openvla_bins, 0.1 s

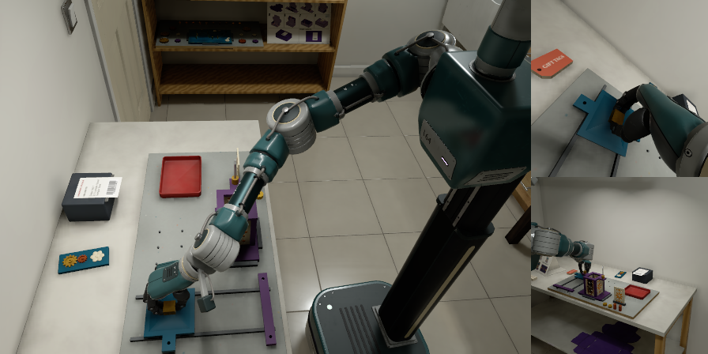R -213 288 894, -8 70 71, -99 2 -13, 21, tips 15 29 124, 24 65 125, 6 65 125, -10 43 56, -22 42 51. Base. Camera 916, 6 -70 -71

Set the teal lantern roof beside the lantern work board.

128 129 129 127 128 129 16 128 128 128 128 128 128 128 128 128 128 128 128 128 128 128 128 128 128
